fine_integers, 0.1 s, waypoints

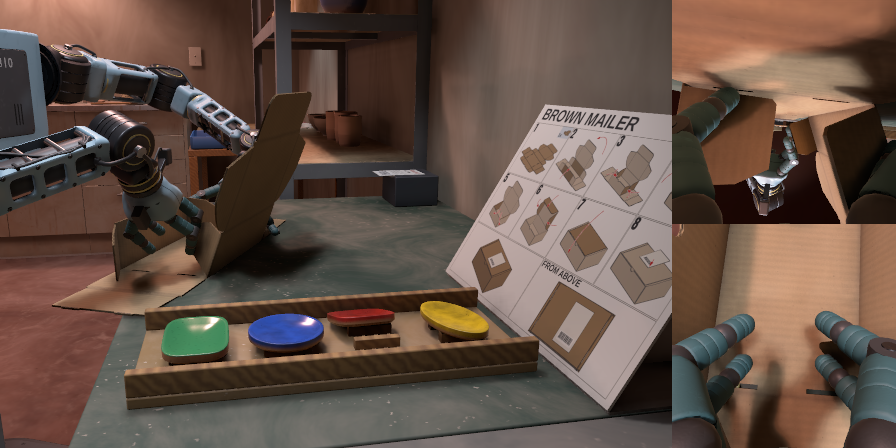R 407 44 49, -5 61 -79, 99 10 1, 43, tips 18 -28 129, 19 31 133, -19 33 129, -19 -34 131. L 408 239 27, 3 -82 -57, 99 10 -9, 112, tips 19 95 113, 19 -41 133, -19 -95 113, -19 88 119. Base. Camera 909 -804 306, -25 94 -24, 97 26 0
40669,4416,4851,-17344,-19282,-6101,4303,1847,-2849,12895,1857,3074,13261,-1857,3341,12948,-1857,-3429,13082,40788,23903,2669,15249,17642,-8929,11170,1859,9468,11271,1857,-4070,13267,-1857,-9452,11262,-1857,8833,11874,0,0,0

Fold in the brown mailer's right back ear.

43564,4729,4937,-17273,-19825,-7090,4378,1849,-2829,12892,1857,3077,13257,-1857,3305,12944,-1857,-3486,13099,40763,23611,2016,15446,17487,-8622,10454,1859,9480,11273,1857,-3631,13377,-1857,-9260,11442,-1857,8469,12148,20,-33,-4
